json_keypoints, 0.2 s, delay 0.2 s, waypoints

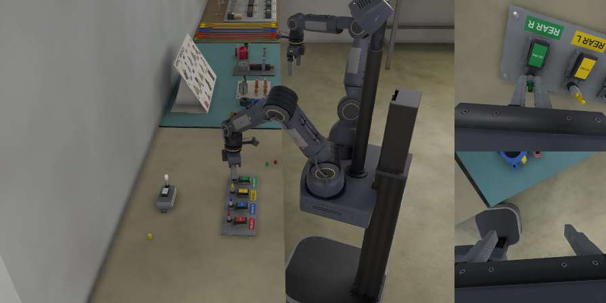R 377 -389 246, 0 0 -100, 0 -100 0, 110. L 409 239 47, 1 0 -100, -51 86 0, 12. Base. Camera -231 1576 1177, 37 -74 -57, -90 -43 -3
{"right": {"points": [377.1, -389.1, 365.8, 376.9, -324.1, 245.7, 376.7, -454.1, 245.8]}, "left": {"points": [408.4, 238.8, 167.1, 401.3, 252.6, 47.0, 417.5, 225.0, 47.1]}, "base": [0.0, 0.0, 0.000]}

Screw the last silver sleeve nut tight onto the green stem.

{"right": {"points": [376.9, -388.7, 365.9, 376.9, -323.8, 245.9, 376.7, -453.8, 246.0]}, "left": {"points": [407.0, 239.3, 164.6, 396.2, 258.3, 44.5, 418.3, 220.2, 44.6]}, "base": [-0.3, -0.2, 0.000]}
